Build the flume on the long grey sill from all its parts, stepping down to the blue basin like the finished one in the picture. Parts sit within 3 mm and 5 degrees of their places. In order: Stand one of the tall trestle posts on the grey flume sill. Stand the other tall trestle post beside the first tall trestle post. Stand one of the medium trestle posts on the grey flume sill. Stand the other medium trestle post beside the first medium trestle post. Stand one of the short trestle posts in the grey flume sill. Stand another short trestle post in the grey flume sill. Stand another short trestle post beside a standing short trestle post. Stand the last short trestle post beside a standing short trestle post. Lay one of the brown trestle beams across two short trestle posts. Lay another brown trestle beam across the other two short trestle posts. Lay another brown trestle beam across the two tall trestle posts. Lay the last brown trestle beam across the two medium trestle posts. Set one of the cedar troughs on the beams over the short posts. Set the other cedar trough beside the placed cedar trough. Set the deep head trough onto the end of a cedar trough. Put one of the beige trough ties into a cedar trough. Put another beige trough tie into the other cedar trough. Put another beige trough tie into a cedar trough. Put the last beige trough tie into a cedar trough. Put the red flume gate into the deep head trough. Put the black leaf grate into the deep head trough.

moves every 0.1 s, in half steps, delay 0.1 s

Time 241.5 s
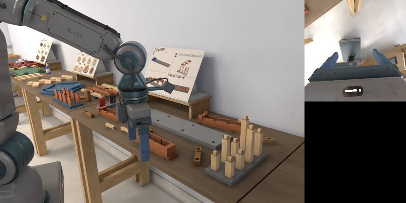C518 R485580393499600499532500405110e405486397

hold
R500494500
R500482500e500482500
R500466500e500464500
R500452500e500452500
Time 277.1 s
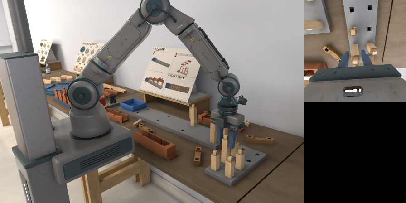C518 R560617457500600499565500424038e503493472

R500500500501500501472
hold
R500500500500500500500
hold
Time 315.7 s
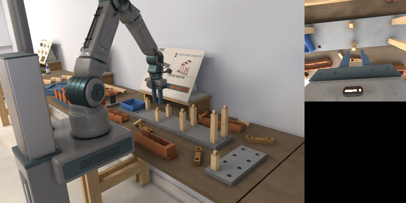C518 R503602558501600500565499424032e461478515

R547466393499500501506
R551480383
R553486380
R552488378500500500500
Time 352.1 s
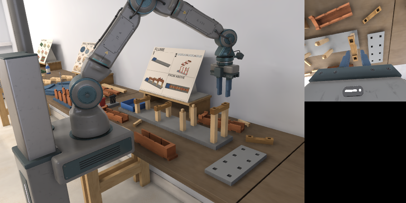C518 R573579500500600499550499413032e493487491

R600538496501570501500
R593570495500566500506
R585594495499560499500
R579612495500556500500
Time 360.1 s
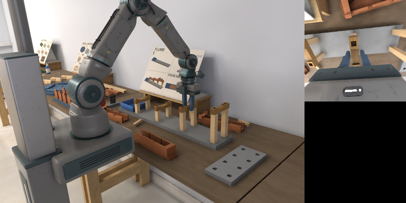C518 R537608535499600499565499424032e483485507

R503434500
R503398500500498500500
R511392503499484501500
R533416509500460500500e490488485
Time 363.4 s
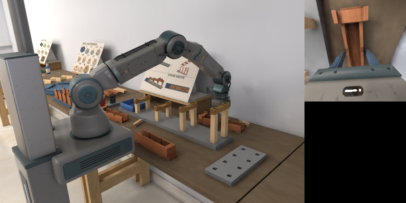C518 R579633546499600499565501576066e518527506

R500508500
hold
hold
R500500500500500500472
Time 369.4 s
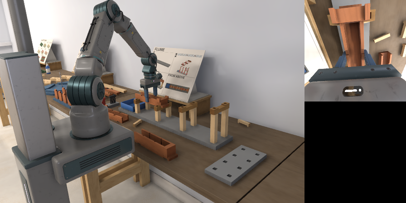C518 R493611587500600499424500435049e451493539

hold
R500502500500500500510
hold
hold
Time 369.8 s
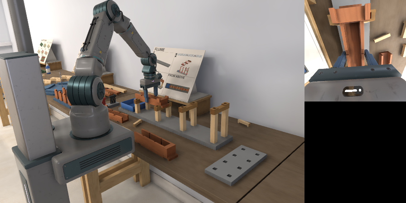C518 R493612587501600499424500435059e451493539

hold
R499490499
R499470499
R500440500
R500406500
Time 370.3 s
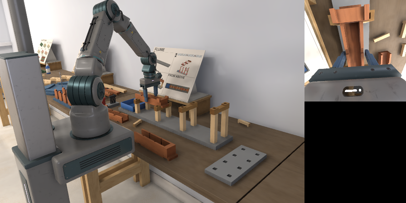C518 R493608587500600499424500435059e449490536

R494392500500490500500
R479408502500466500500
R466442504500444500500
R458472507500432500500
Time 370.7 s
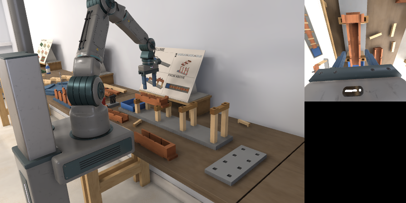C518 R490589588501600500434500425059e446482527

R456490505500430500506
R455500504500428500500
R455500507500428500500
R455500507500428500500
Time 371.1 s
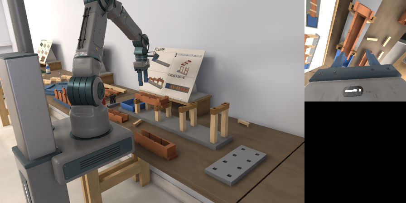C518 R481587589501600500479500402065e446480524

R453502505500430500500
R453504505500430500500
R453506505500428500500
R455508507500428500500
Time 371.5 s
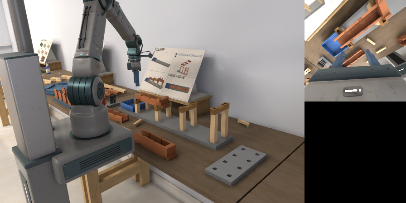C518 R472587590501600500529500404065e445479522

R456512505500428500500
R455516507500428500500
R453518505500428500500
R453518505500430500500
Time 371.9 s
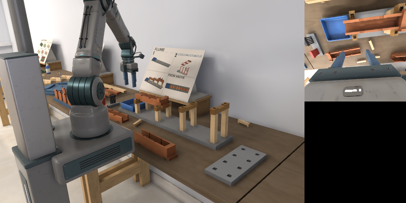C518 R462590592500600500573500431065e445479523

R456520505500430500500
R456522505500428500500
R455524507500428500500
R453526505500428500500
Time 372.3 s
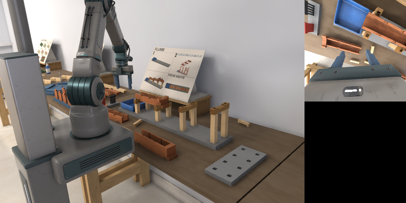C518 R453594593500600500597500475065e446481525

R455528504500430500500
R456530505500430500500
R455530507500428500500
R455530507500428500500
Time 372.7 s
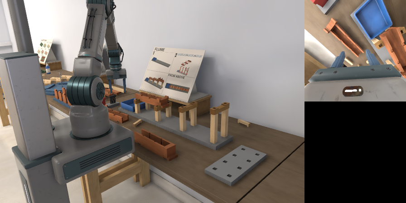C518 R444600594500600500597500526065e447484529

R456540505500432500500
R460562504500438500500
R469576504500452500500
R483574503500474500500
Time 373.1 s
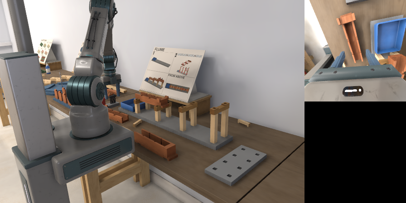C518 R435611596500600499575500567065e447490537

R494558500
R501538499
R501522499
R500510500
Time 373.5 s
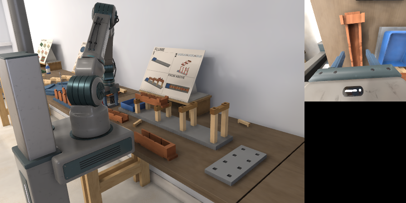C518 R434621596500600499570500572065e447495542

R500506500
hold
hold
hold
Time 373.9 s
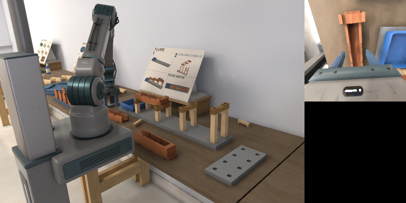C518 R434622596500600499570500572065e447495542

R501518501
R501536501
R501550501
R500548500
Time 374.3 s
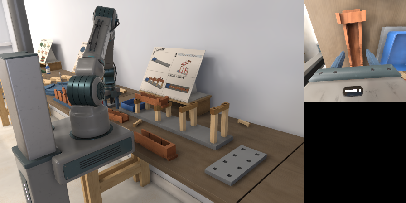C518 R434628596500600499570500572065e447499545

R501538499
R500524500
R500512500
R499508499
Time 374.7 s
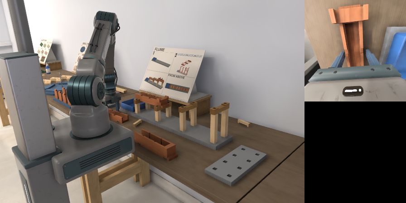C518 R434634596500600499570500572065e447503548

hold
hold
hold
R500498500500500500472
hold
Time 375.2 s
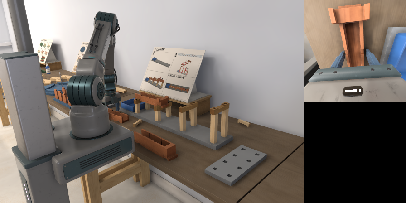C518 R434635596500600499570500572065e446503549

R500500500
hold
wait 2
R504478498500504500500
R511454494500512500500
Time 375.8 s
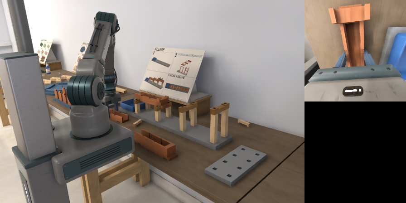C518 R434634596501600499570500571049e447502548

R531426485501532501500
R552414475500552500500
R564408470500564500500
R567410467500568500500
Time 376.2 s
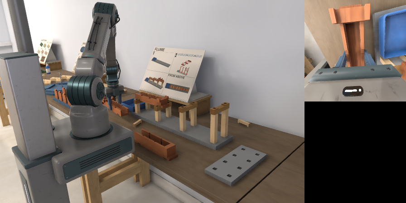C518 R443617592500600500589500545049e449490537

R570412467500572500500
R568414468499572501500
R568428468499572501500
R567444467499570501500
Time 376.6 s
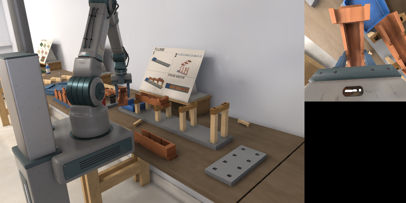C518 R457600585500600500600500496049e450480523

R568466466500570500500
R570480467500570500500
R570490467499570499500
R568492468499570499500
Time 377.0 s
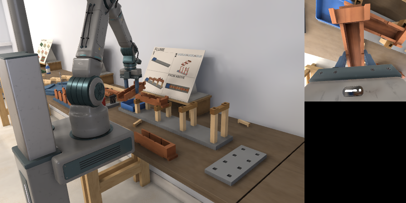C518 R471595578500600500585500448049e451477517

R567492467500570500500
R568490468500572500500
R568492468500572500500
R568496468500570500500
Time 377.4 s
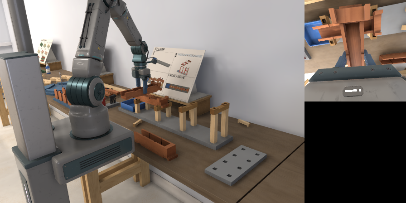C518 R485594571500600500549500413049e452476515

R567498467500570500500
R570498467500570500500
R568498468499570499500
R568498468499570499500
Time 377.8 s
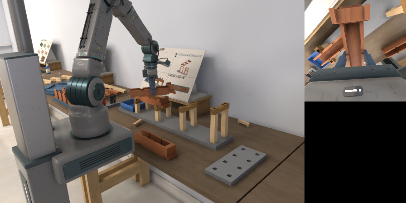C518 R499593565500600500501500400049e455477515

R568500466500570500500e510510512
R568500466500572500500e513510512
R568500468500572500500e517512514
R567500470500568500500
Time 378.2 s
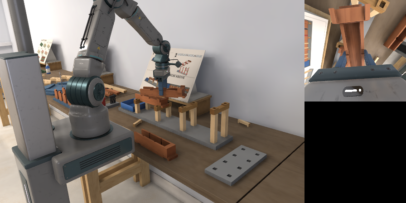C518 R512593558500600499452499412049e458479517

R554506472500556500500
R541510481499542499500
R525514488499526499500
R515512493501516499500
